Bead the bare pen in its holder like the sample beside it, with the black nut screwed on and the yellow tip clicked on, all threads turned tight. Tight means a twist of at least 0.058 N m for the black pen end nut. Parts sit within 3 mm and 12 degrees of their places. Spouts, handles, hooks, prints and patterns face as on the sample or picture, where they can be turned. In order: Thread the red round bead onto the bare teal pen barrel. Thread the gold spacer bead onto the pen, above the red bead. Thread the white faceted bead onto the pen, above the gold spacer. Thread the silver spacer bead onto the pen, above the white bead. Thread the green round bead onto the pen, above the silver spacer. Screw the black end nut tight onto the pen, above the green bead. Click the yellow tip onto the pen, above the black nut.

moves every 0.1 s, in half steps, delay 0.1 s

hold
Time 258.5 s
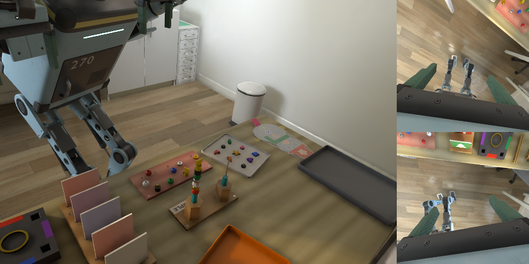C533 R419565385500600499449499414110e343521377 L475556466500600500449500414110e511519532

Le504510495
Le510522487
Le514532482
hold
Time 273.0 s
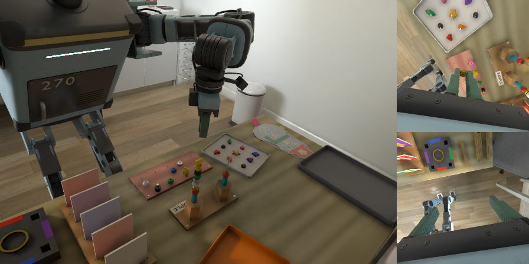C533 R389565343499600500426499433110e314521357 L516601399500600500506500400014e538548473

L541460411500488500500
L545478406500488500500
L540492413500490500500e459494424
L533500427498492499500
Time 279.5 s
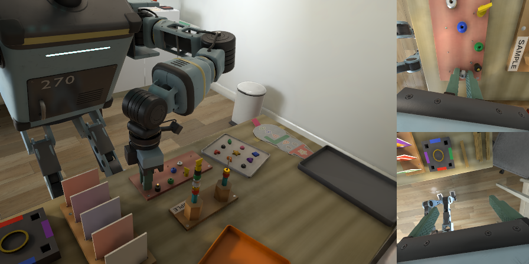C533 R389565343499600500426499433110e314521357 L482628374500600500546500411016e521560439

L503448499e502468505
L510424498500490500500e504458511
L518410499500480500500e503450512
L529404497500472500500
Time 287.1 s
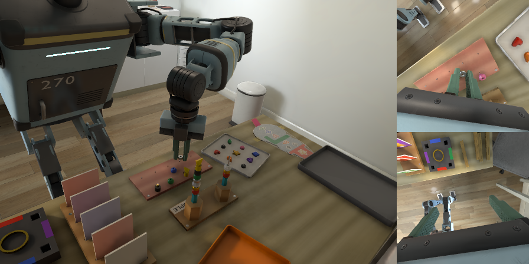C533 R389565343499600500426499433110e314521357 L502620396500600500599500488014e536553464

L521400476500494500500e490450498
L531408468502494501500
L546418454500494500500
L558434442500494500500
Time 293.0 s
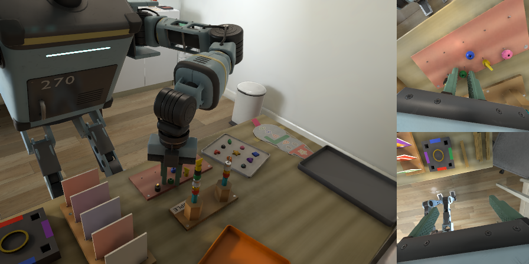C533 R389565343499600500426499433110e314521357 L497628378500600500600500499016e527556447

hold
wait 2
L500476500
L500450500
L505424498500496500500
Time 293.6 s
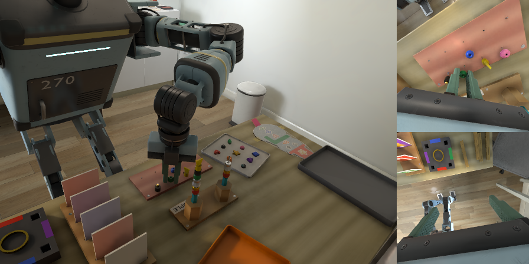C533 R389565342499600500426499433110e314521357 L497624378500600500600500499015e527555447

L512412497500490500500
L522406494500488500500
L534410493500488500500e494450508
L549418486500488500500e494458508
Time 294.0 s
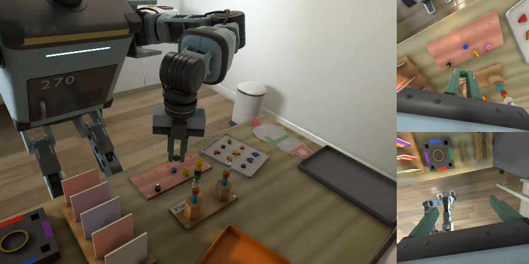C533 R389565343499600500426499433110e314521357 L500605377500600499600500506015e527547449

L567432481501488498500
L581452478502488501500
L587470474500488500500
L581486478500490500500
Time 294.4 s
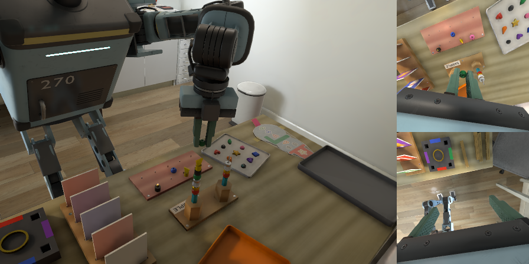C533 R389565343499600500426499433110e314521357 L516592373499600500599501515015e526541449

L569496482501492498500
L545500487
L525500493
L510500498
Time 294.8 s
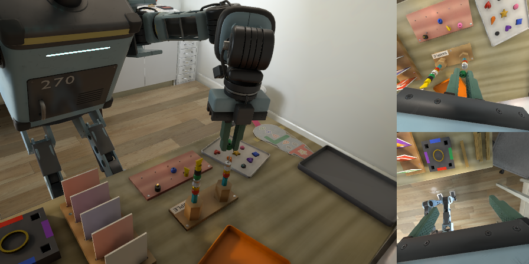C533 R389565342499600500426499433110e314521357 L528591369500600500598500520015e524542446

hold
L500502500
hold
hold
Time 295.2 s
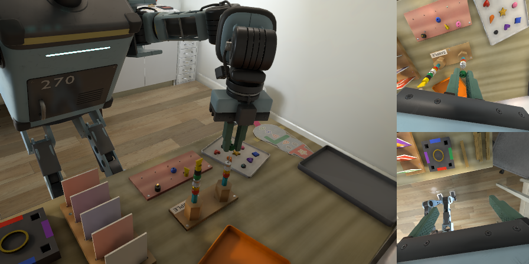C533 R389565343499600500426499433110e314521357 L529591369500600500598500520015e524542445

hold
L498508499
L498516499
L500520500
L500522500
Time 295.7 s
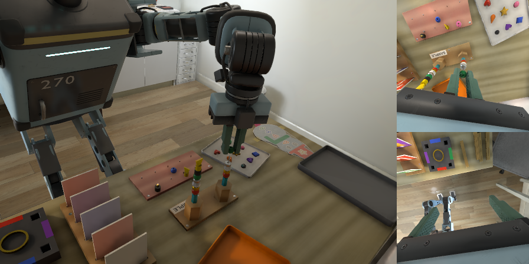C533 R389565343499600500426499433110e314521357 L529593369500600500598500520015e524543445

L500522500
L500522500
L502522501
L502520501
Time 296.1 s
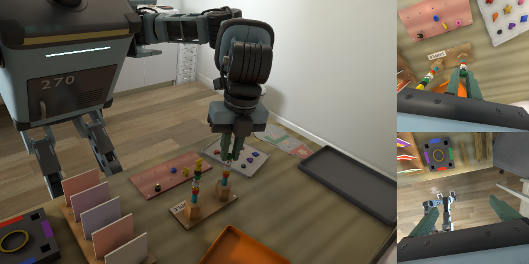C533 R389565343499600500426499433110e314521357 L529598369500600500598500519015e525545446

hold
L500502500
hold
hold
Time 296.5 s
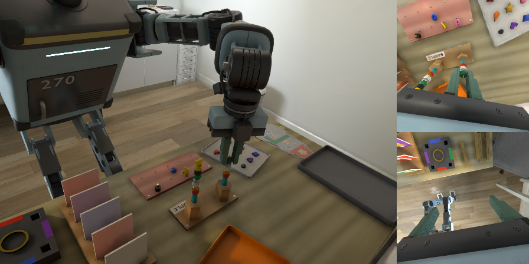C533 R389565343499600500426499433110e314521357 L529600369500600500598500520015e525546446

L500500500500500500510
L500500500500500500507
hold
hold
L498486499
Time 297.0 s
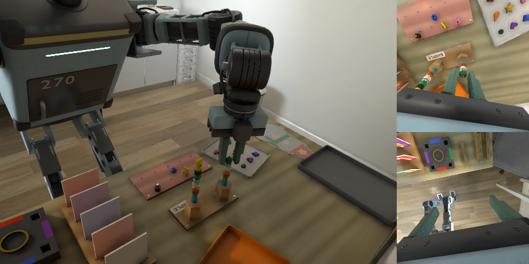C533 R389565343499600500426499433110e314521357 L529600369500600500598500520022e525546446

L496462500
L476456500498504499500
L442474503500508500500
L415498505500510500500
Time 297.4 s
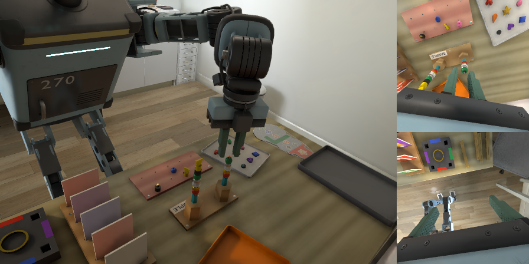C533 R389565343499600500426499433110e314521357 L527594369500600500598500519022e525543446

L407516504500510500500e495492496
L409528504500510500500
L411536505499510502500
L418550504501510503500
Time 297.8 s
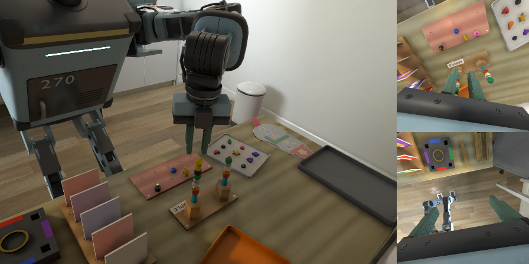C533 R389565343499600500426499433110e314521357 L508596370501600500599499511022e524542445

L429562504502512501500
L445572502500512500500
L462576501500510500500
L480566500500506500500
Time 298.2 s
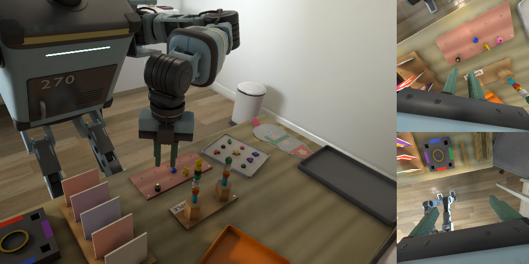C533 R389565342499600500426499433110e314521357 L492609371500600500600500503022e522547442

L489544500
L493524501
L497508501
hold
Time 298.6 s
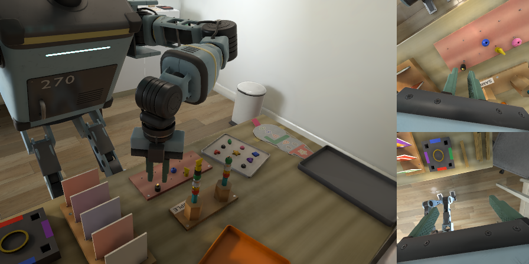C533 R389565343499600500426499433110e314521357 L489620371500600500600500500022e522553440

hold
hold
L501514498
L500526500
L500530500
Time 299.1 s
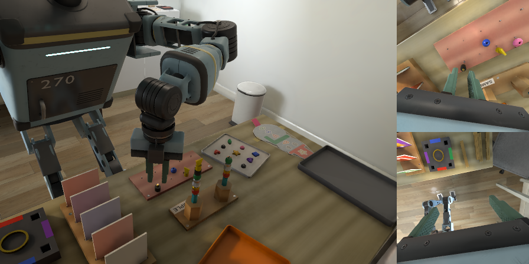C533 R389565343499600500426499433110e314521357 L489621371500600500600500500022e522553440

L500526500
L500522500
L500516500
hold
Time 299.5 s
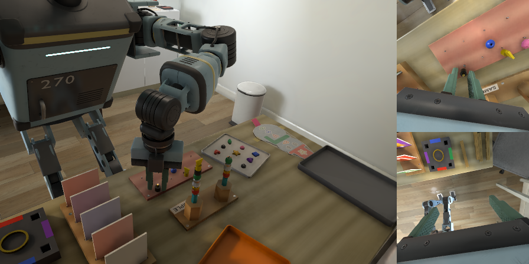C533 R389565343499600500426499433110e314521357 L489627371500600500600500500022e521556439

L500502500
L500500500500500500488
hold
hold
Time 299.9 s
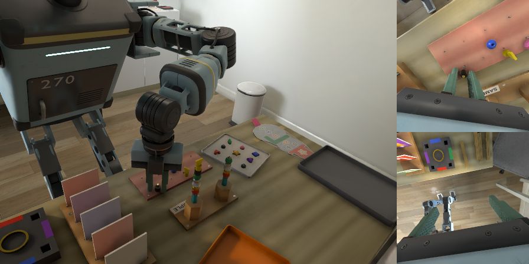C533 R389565343499600500426499433110e314521357 L489628371500600500600500500020e521557439

hold
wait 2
L502476501e501482503
L502450501500498500500e500466504
L504436500500488500500
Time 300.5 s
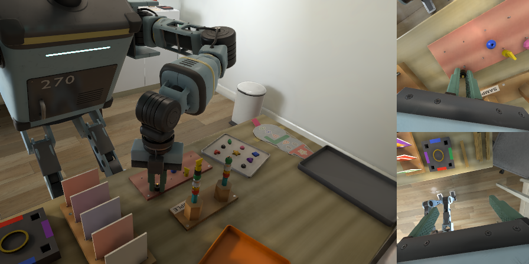C533 R389565342499600500426499433110e314521357 L489626371500600500600500500014e521556439

L509434499500478500500
L513436499500470500500
L515436500500466500500
L520438500500464500500
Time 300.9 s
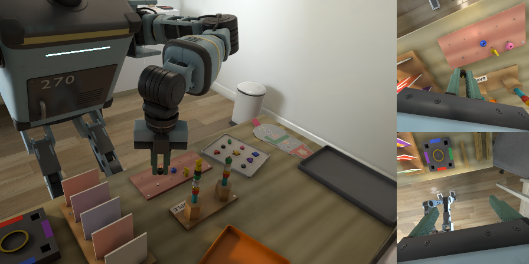C533 R389565343499600500426499433110e314521357 L491612371500600500599500514014e522548441

L529442499500466500500
L538448499502466501500
L545454497502466501500
L549462497500466500500
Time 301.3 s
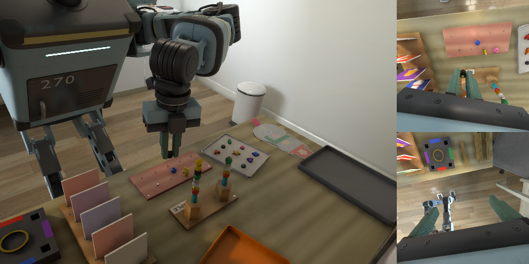C533 R389565343499600500426499433110e314521357 L497599371500600500592500540014e522542444

L555468498500466500500
L562476498500464500500
L564484497501464498500
L564492497501466498500
